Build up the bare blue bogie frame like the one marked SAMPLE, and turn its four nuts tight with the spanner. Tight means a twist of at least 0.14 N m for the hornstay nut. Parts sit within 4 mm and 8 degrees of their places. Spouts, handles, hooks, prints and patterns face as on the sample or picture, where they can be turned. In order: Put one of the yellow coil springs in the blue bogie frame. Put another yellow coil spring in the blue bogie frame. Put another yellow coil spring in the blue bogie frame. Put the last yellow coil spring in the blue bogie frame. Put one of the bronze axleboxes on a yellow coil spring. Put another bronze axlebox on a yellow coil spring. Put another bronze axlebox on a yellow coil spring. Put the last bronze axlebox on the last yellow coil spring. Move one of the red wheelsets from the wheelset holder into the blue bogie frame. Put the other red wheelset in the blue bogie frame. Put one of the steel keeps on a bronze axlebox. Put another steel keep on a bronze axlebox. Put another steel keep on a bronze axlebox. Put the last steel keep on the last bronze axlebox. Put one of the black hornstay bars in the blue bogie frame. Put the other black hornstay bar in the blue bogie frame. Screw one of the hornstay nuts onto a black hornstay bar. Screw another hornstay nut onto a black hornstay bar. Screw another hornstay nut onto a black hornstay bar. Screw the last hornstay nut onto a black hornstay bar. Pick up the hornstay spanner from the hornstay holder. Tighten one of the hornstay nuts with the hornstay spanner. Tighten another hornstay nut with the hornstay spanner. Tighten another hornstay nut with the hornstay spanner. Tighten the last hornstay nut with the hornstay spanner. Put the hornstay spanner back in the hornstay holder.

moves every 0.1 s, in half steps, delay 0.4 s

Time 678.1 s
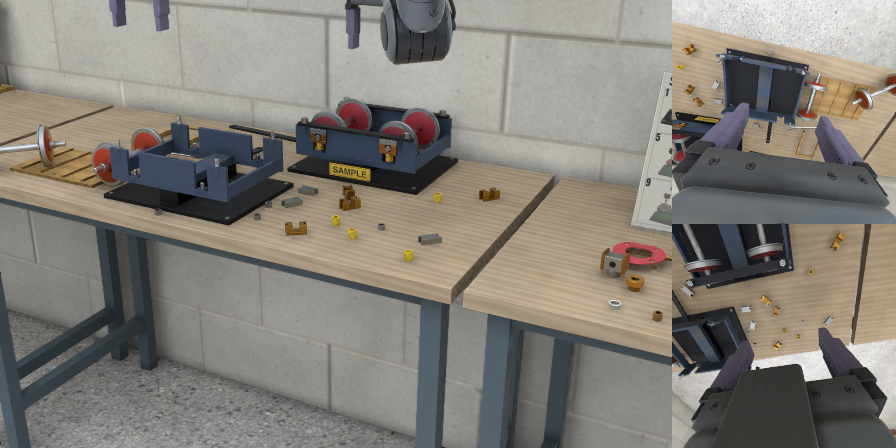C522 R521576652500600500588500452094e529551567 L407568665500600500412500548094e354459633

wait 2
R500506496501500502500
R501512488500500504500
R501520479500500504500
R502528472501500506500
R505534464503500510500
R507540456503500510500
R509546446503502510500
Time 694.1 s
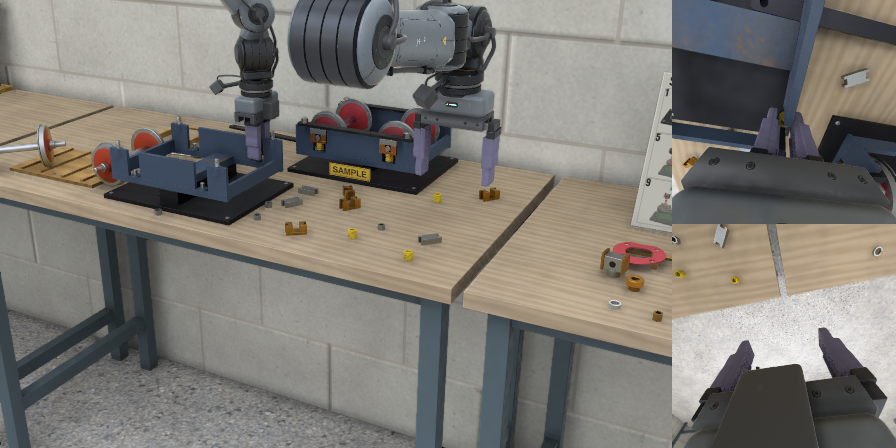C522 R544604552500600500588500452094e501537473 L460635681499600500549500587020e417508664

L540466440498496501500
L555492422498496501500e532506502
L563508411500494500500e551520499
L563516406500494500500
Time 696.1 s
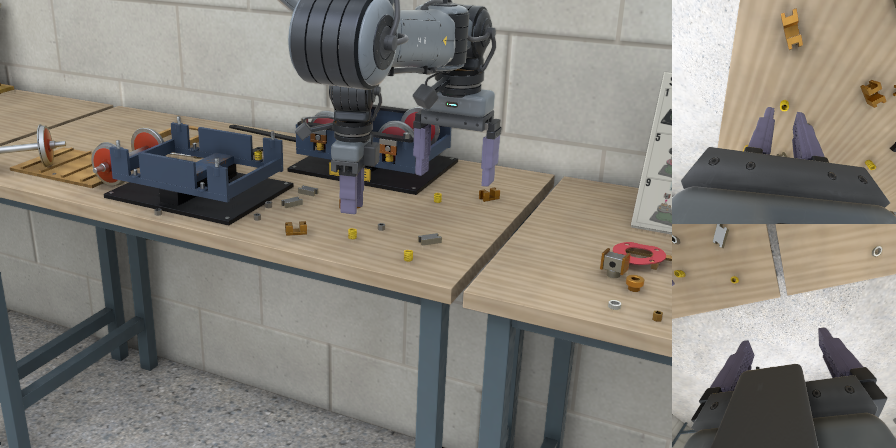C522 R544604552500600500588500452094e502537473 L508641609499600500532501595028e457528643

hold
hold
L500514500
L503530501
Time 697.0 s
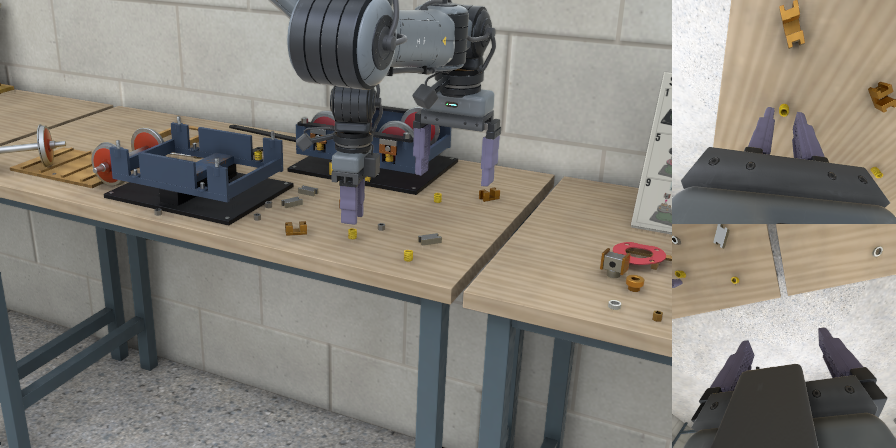C522 R544604552500600500588500452094e501537473 L508646609500600500532501595028e458531639

hold
hold
L501500502
hold
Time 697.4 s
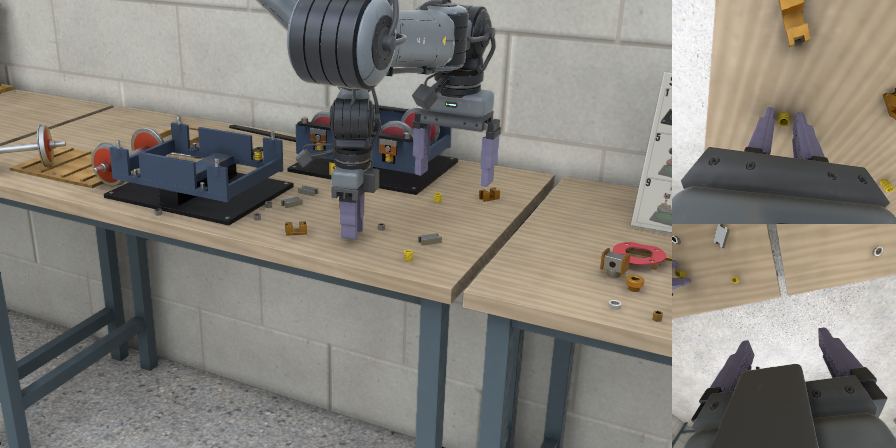C522 R544604552500600500588500452094e501537473 L508652609500600500532500595028e458534637

hold
L500500500500500500497
hold
hold
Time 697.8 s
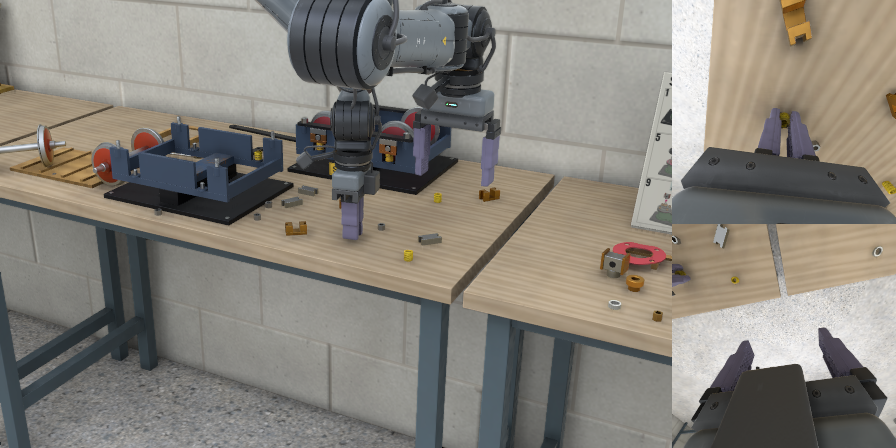C522 R544604552500600500588500452094e501537473 L508652609500600500533500595014e458534637

L500488500
L496474502
L484450508500502500500e483472537
L464430513500504500500e468458556
L441428525500504500500e447456564
L421438530500506500500e431456563
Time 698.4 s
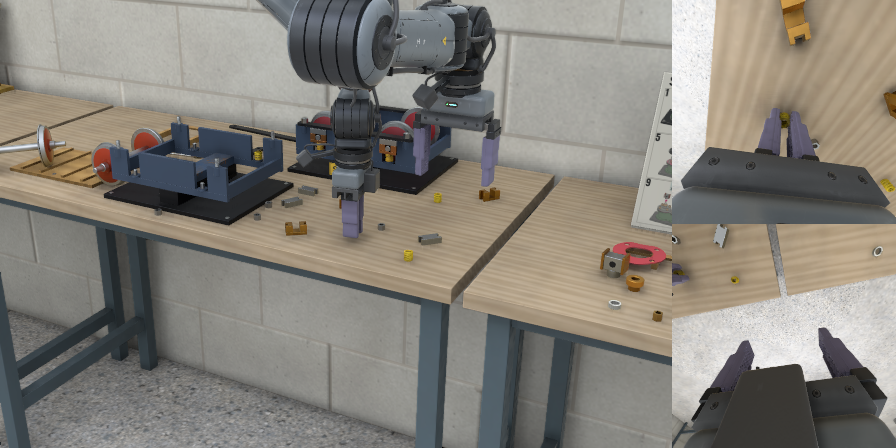C522 R544604552500600500588500452094e501537473 L508650609500600500533500595014e457532639

L409448534500506500500
L406456535501506502500
L404462536499506503500
L404466536498506501500e409454534
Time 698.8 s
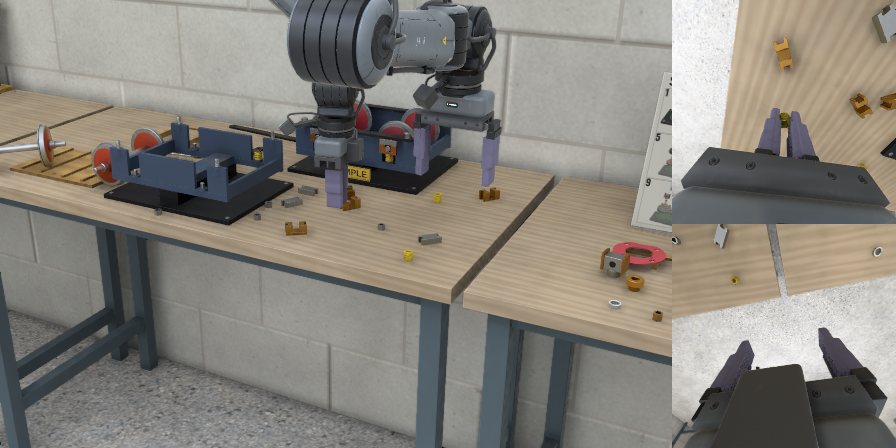C522 R544604552500600500588500452094e501537473 L496635614501600500536500593014e446523652

L402470537500506500500e407450528
L404472536500506500500e397456517
L404474536500506500500e377468500
L401476538500506500500
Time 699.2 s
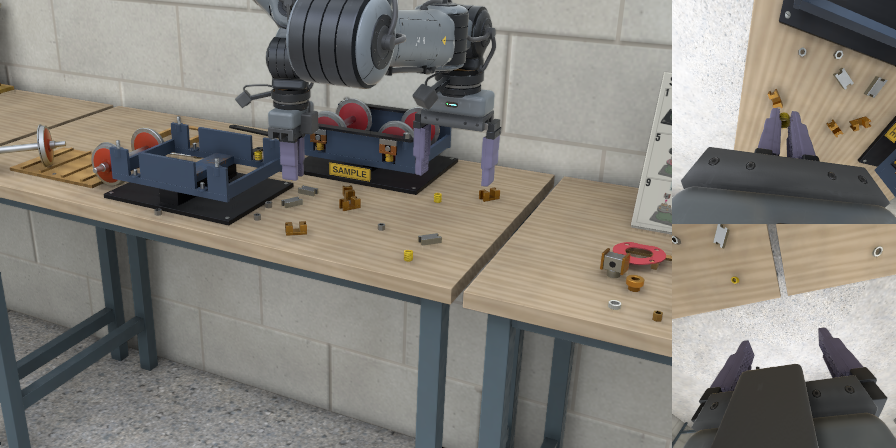C522 R544604552500600500588500452094e501536473 L475626622500600500540500592014e427514662

L401478538500506500500e375464477
L405486538500506500500e383470466
L423508529500506500500
L445526520
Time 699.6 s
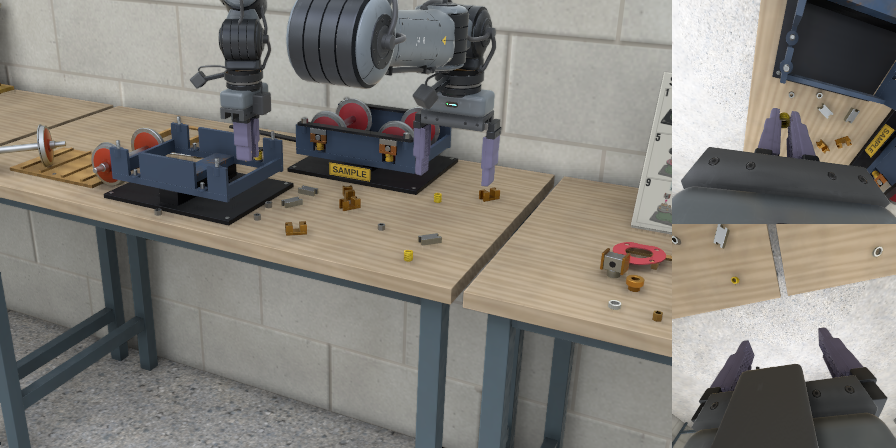C522 R544604552500600500588500452094e501536473 L454620631500600500544500590014e402505663

L474528511500502500500
L493522504
L498514501
L500506500
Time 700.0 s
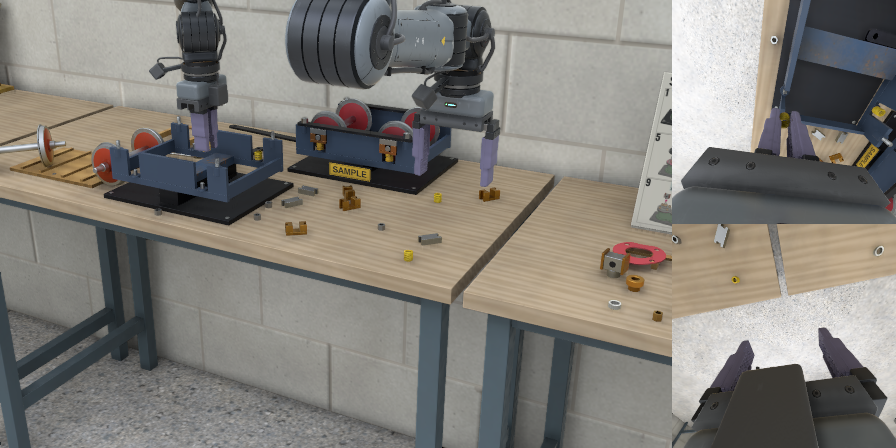C522 R544604552500600500588500452094e501537473 L436622638500600500548500588014e383501657

hold
hold
hold
L502504499
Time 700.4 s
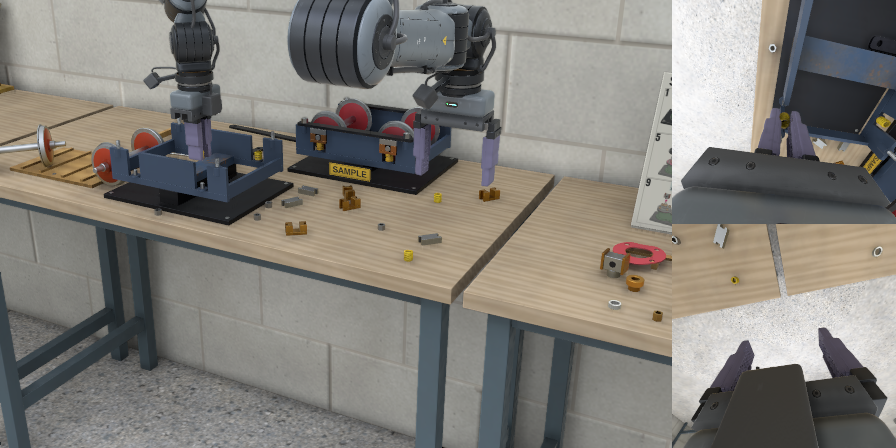C522 R544604552500600500588500452094e501537473 L436624638500600500548500588014e383502657

L502512499
L502530499501500502500
L500546500
L500550500
L500546500e505534488
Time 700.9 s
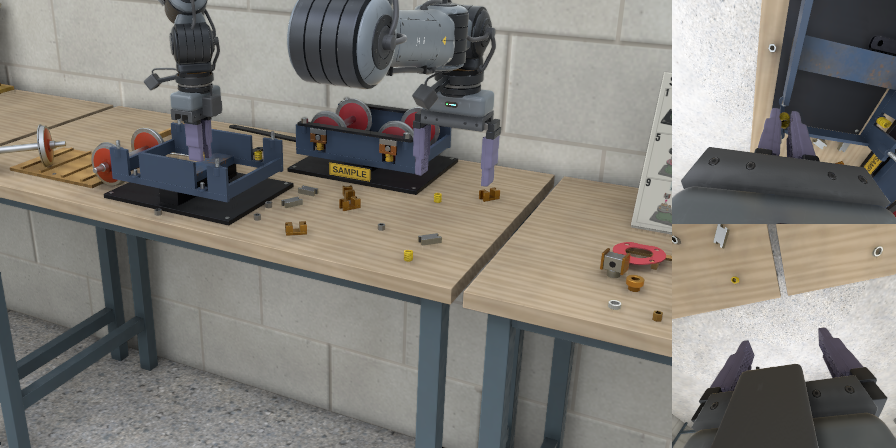C522 R544604552500600500588500452094e501537473 L436625638500600500548500588014e384503657

L500534500
L499520498
L501508502
hold
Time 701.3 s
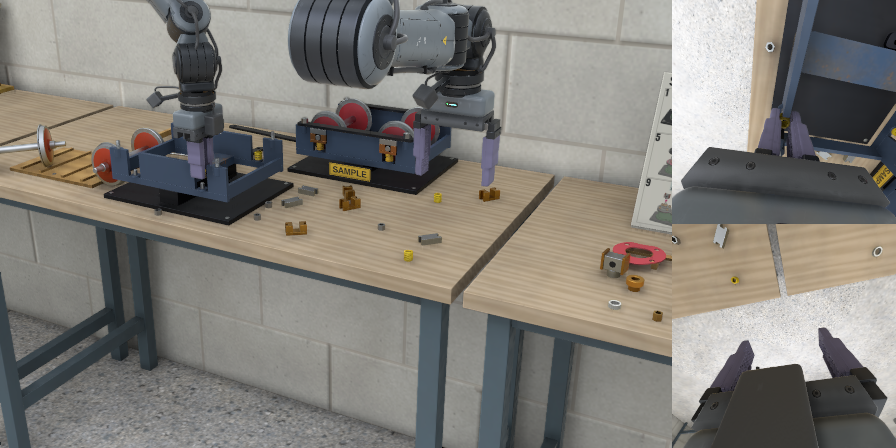C522 R544604552500600500588500452094e501537473 L436636638499600500548500588014e387510656

hold
L500500500500500500506
hold
hold
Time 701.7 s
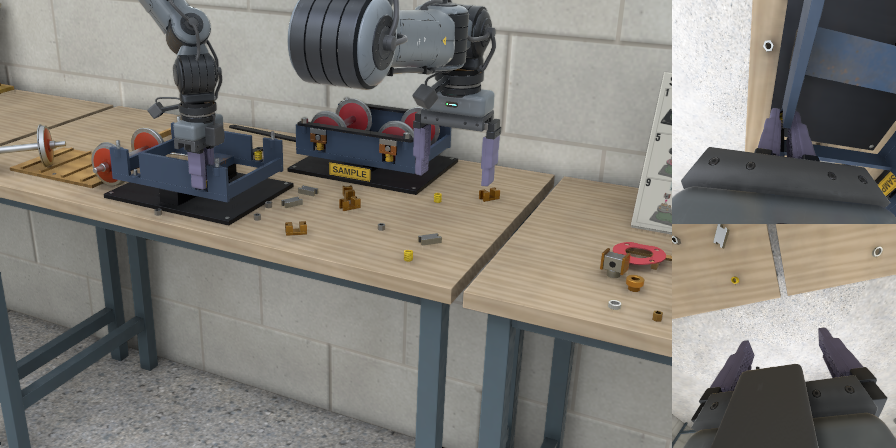C522 R544604552500600500588500452094e501537473 L436638638500600500548500588014e388512655

hold
L500498500
L500486500
L500470500
L500448500
L500432500
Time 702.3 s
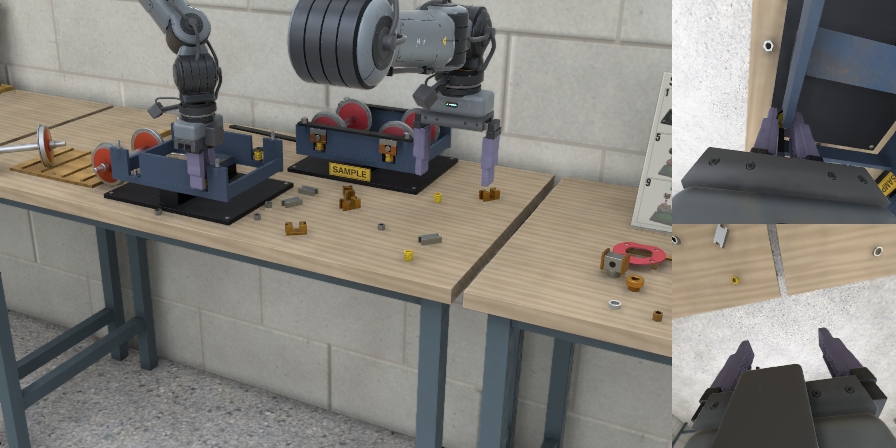C522 R544604552500600500588500452094e501537473 L436638638500600500548500588020e388512655

L498432501
L500442500
L500460500
L500476500e495484503
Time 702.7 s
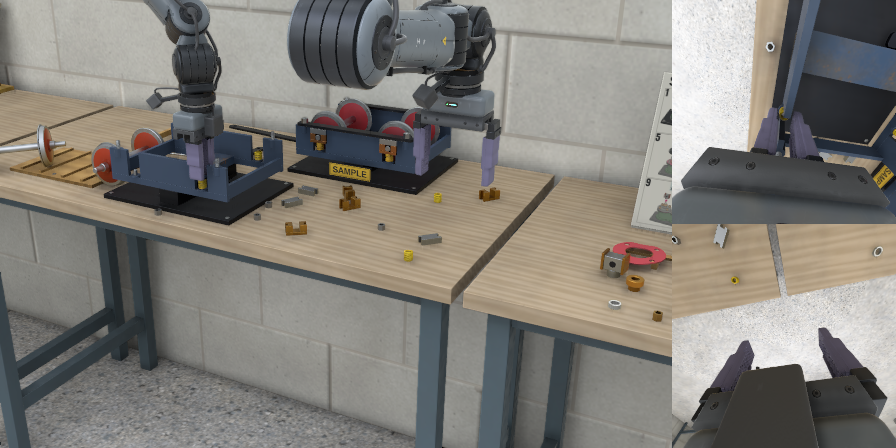C522 R544604552500600500588500452094e501537473 L436630638500600500548500588020e383506655

Le499492503
L500498500
hold
hold
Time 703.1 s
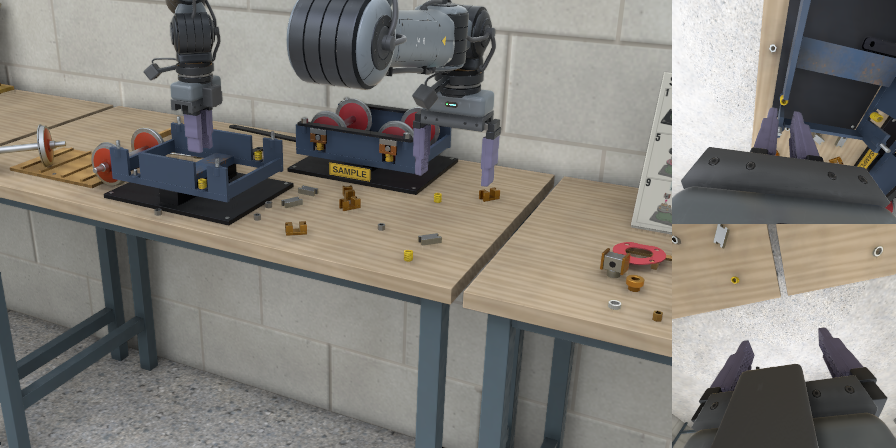C522 R544604552500600500588500452094e501537473 L436619638500600500548500588020e379501655

B500499500
B504493500
B510482500
B516469500
B521458500
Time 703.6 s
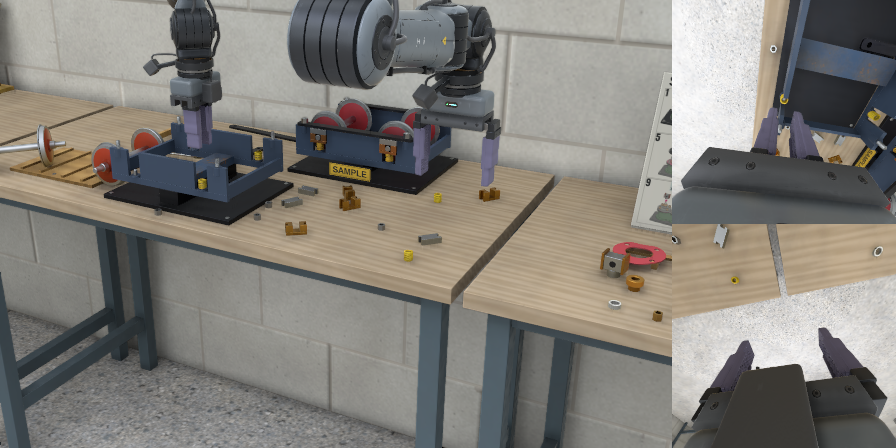C522 R544604552500600500588500452094e501537473 L436618638500600500548500588020e380501655

B525451500
B526448500
B526449501
B524454501
